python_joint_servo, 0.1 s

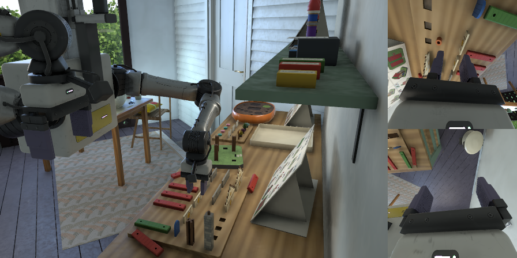R joints 16 119 3 125 124 -89 31, 312 -413 501, 0 0 -100, 0 -100 0, 94. L joints 80 24 -103 111 75 -78 -3, 421 45 153, 0 1 -100, -100 4 0, 36. Torso joints 556. Base. Camera 664 -821 690, -26 91 -34, 96 27 -2
right.servo_j([0.273, 2.084, 0.051, 2.179, 2.171, -1.558, 0.546])
right.gripper.move(0.094)
left.servo_j([1.395, 0.419, -1.802, 1.932, 1.308, -1.356, -0.052])
left.gripper.move(0.036)
torso.move(0.556)
base.move(0.000, 0.000, 0.000)

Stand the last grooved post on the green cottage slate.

right.servo_j([0.275, 2.082, 0.050, 2.179, 2.172, -1.559, 0.546])
left.servo_j([1.380, 0.285, -1.775, 1.830, 1.326, -1.371, -0.052])
